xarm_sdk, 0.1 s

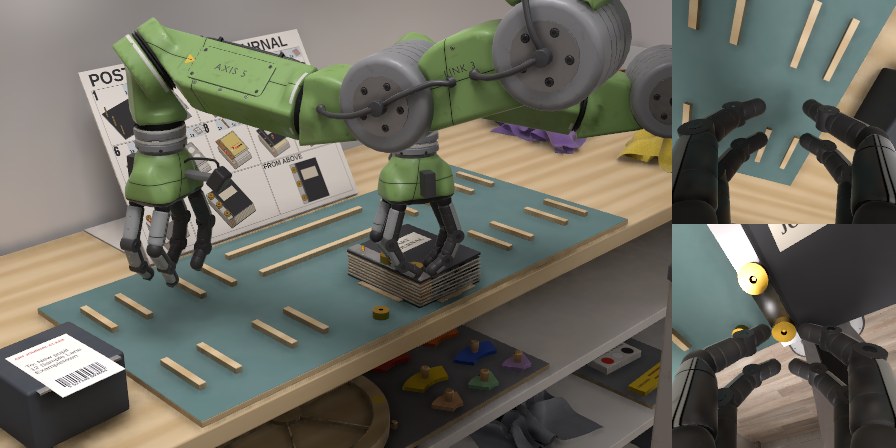R 329 55 68, -11 5 -99, -45 -89 0, 24, tips 18 -19 145, 18 21 145, -18 12 143, -18 -11 143. L 481 330 110, 0 0 -100, -32 95 0, 32, tips 18 24 147, 18 -24 146, -18 -24 147, -18 24 146. Base. Camera -495 939 626, 69 -62 -38, -67 -74 -2
right.set_servo_cartesian([329.2, 54.5, 67.6, 179.9, 6.8, -26.5])
right.set_gripper_position(159)
right.move_thumb(18.2, -18.8, 145.2)
right.move_index(18.4, 20.8, 145.0)
right.move_middle(-18.4, 11.6, 142.6)
right.move_ring(-18.4, -11.0, 142.6)
left.set_servo_cartesian([481.3, 329.7, 109.5, -179.9, 0.2, -161.2])
left.set_gripper_position(219)
left.move_thumb(18.5, 24.1, 146.7)
left.move_index(18.4, -24.4, 146.2)
left.move_middle(-18.4, -23.8, 146.7)
left.move_ring(-18.4, 23.8, 146.4)
base.move(0.0, 0.0, 0.0)

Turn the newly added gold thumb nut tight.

right.set_servo_cartesian([327.5, 51.0, 71.1, 180.2, 4.4, -16.0])
right.set_gripper_position(164)
right.move_thumb(18.2, -19.7, 146.1)
right.move_index(18.4, 21.1, 145.8)
right.move_middle(-18.4, 17.6, 144.6)
right.move_ring(-18.4, -18.0, 144.6)
left.set_servo_cartesian([481.2, 329.7, 109.5, -179.8, 0.2, -161.1])
left.move_thumb(18.5, 23.3, 146.6)
left.move_index(18.4, -25.0, 147.0)
left.move_middle(-18.4, -23.5, 146.8)
left.move_ring(-18.4, 23.1, 146.3)
base.move(0.0, -0.2, 0.0)
